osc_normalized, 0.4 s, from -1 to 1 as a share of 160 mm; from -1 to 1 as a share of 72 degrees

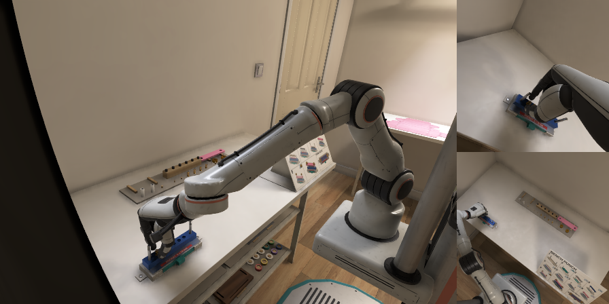R 461 588 862, 10 -3 -99, 99 0 10, 5, tips 22 47 177, 23 86 178, 9 62 103, -14 58 92, -31 56 82. Base. Camera -16 913 1406, 57 -71 -41, -76 -64 7

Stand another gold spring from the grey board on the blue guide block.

[0.013, -0.015, 0.131, 0.000, 0.000, 0.000, 0.93, 0.000, 0.000, 0.000, 0.000, 0.000, 0.000, 0.002, -0.002, 0.009, 0.000, -0.009, 0.005, 0.001, -0.002, 0.008, 0.000, 0.000, 0.000]
